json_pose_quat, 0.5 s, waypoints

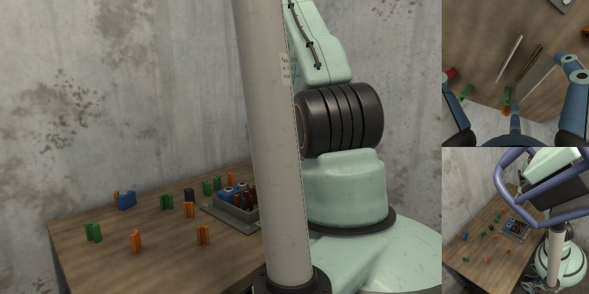R 378 -337 105, -1 0 -100, 100 1 -1, 142, tips 0 -112 126, 65 38 146, -65 37 146. Base. Camera -265 431 397, 77 -59 -24, -62 -78 -6
{"arm": {"position": [0.378, -0.337, 0.105], "rotation": [0.003, -0.703, -0.711, 0.001], "gripper": 0.142, "thumb": [0.000, -0.112, 0.126], "index": [0.065, 0.038, 0.146], "middle": [-0.065, 0.037, 0.146]}, "base": [0.000, 0.000, 0.000]}

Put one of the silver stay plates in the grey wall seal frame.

{"arm": {"position": [0.379, -0.337, 0.148], "rotation": [0.003, -0.703, -0.711, 0.000], "index": [0.051, 0.036, 0.149], "middle": [-0.052, 0.034, 0.149]}}
